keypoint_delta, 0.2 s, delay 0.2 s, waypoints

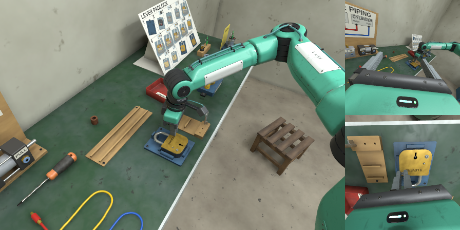R 49 627 561, 2 100 0, -33 0 -94, 7. L -84 359 66, -22 7 97, 96 -15 23, 110. Base. Camera 675, 5 70 71, 100 -7 0

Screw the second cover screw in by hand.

R500500501510499480490499517 L499500500501501499501500499 B500500500
